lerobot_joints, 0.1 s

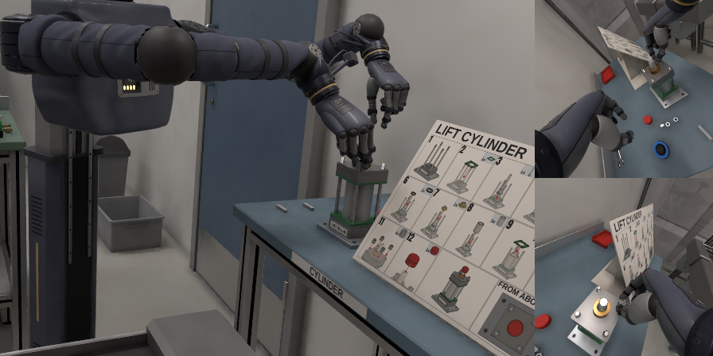R joints 93 3 -91 83 52 -81 111, 603 112 167, 13 30 -94, 93 -37 1, 0, tips 14 37 124, 16 59 125, 7 44 69, -9 40 61, -21 40 55. L joints 69 68 -50 102 86 -75 1, 544 329 216, 0 0 -100, -87 50 0, 12, tips 15 -28 124, 15 -66 126, 7 -43 74, -10 -40 66, -22 -39 59. Torso joints 682. Base. Camera 1056 -956 427, -51 82 -26, 83 54 9
{"right_j1.pos": 92.9, "right_j2.pos": 3.1, "right_j3.pos": -91.3, "right_j4.pos": 82.7, "right_j5.pos": 52.3, "right_j6.pos": -81.3, "right_j7.pos": 111.0, "right_grip.pos": 0, "right_thumb_x.pos": 14.3, "right_thumb_y.pos": 36.8, "right_thumb_z.pos": 124.0, "right_index_x.pos": 16.0, "right_index_y.pos": 59.2, "right_index_z.pos": 125.3, "right_middle_x.pos": 6.7, "right_middle_y.pos": 44.2, "right_middle_z.pos": 69.0, "right_ring_x.pos": -9.5, "right_ring_y.pos": 39.8, "right_ring_z.pos": 60.9, "right_little_x.pos": -20.6, "right_little_y.pos": 39.7, "right_little_z.pos": 55.1, "left_j1.pos": 69.4, "left_j2.pos": 68.1, "left_j3.pos": -49.9, "left_j4.pos": 102.2, "left_j5.pos": 86.2, "left_j6.pos": -74.8, "left_j7.pos": 0.8, "left_grip.pos": 12, "left_thumb_x.pos": 14.5, "left_thumb_y.pos": -27.7, "left_thumb_z.pos": 124.1, "left_index_x.pos": 14.9, "left_index_y.pos": -66.0, "left_index_z.pos": 125.5, "left_middle_x.pos": 6.6, "left_middle_y.pos": -43.2, "left_middle_z.pos": 74.2, "left_ring_x.pos": -9.7, "left_ring_y.pos": -40.3, "left_ring_z.pos": 66.0, "left_little_x.pos": -21.6, "left_little_y.pos": -39.2, "left_little_z.pos": 59.3, "t1.pos": 682.1, "forward.pos": 0.0, "left.pos": 0.0, "turn_left.pos": 0.0}

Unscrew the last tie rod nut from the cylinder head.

{"right_j1.pos": 93.0, "right_j2.pos": 8.4, "right_j3.pos": -90.6, "right_j4.pos": 82.6, "right_j5.pos": 60.4, "right_j6.pos": -66.1, "right_j7.pos": 82.0, "right_grip.pos": 0, "right_thumb_x.pos": 16.2, "right_thumb_y.pos": 52.3, "right_thumb_z.pos": 118.7, "right_index_x.pos": 18.6, "right_index_y.pos": 42.7, "right_index_z.pos": 118.5, "right_middle_x.pos": 6.7, "right_middle_y.pos": 44.1, "right_middle_z.pos": 66.9, "right_ring_x.pos": -9.5, "right_ring_y.pos": 39.8, "right_ring_z.pos": 58.9, "right_little_x.pos": -20.5, "right_little_y.pos": 39.6, "right_little_z.pos": 53.3, "left_j1.pos": 69.3, "left_j2.pos": 68.3, "left_j3.pos": -49.9, "left_j4.pos": 102.2, "left_j5.pos": 86.3, "left_j6.pos": -74.7, "left_j7.pos": 0.7, "left_grip.pos": 12, "left_thumb_x.pos": 14.5, "left_thumb_y.pos": -27.6, "left_thumb_z.pos": 124.2, "left_index_x.pos": 15.0, "left_index_y.pos": -65.3, "left_index_z.pos": 125.1, "left_middle_x.pos": 6.6, "left_middle_y.pos": -43.3, "left_middle_z.pos": 74.4, "left_ring_x.pos": -9.8, "left_ring_y.pos": -40.6, "left_ring_z.pos": 65.7, "left_little_x.pos": -21.2, "left_little_y.pos": -39.1, "left_little_z.pos": 58.5, "t1.pos": 682.3, "forward.pos": 0.0, "left.pos": 0.0, "turn_left.pos": 0.0}
